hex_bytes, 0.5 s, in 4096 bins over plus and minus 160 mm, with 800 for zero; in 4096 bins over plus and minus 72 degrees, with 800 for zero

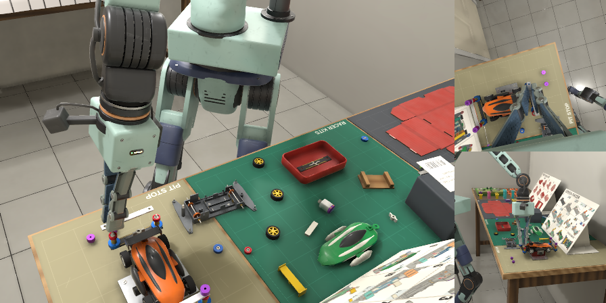R -144 475 406, -17 98 -11, -54 0 84, 9. Base. Camera 576, 4 64 77, 100 -6 0

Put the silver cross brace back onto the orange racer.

7A97AF7E6800800800FFF800800800
